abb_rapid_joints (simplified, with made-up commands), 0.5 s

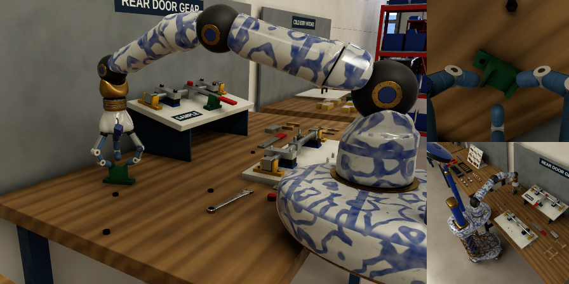R joints -13 65 -18 50 18 67 -21, 686 66 54, 0 0 -100, 94 33 0, 49, tips 0 -32 134, 28 16 134, -29 16 134. Torso joints 578. Base. Camera -27 742 376, 50 -82 -26, -85 -52 0
MoveAbsJ [-13.4,64.8,-17.8,50.3,17.5,66.7,-20.8], v10, fine, tool0;
g_MoveTo 49.0;
Set_thumb [0.0,-32.2,133.6];
Set_index [28.2,16.3,133.9];
Set_middle [-28.5,16.2,133.9];
Set_torso [578.1];
Set_base [0.0,0.0,0.0];

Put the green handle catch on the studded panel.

MoveAbsJ [-13.5,66.5,-17.0,52.8,17.9,62.1,-21.2], v80, fine, tool0;
g_MoveTo 45.9;
Set_thumb [0.0,-30.5,131.9];
Set_index [26.6,15.2,132.2];
Set_middle [-27.2,16.0,132.2];
Set_base [-0.1,-0.1,0.0];
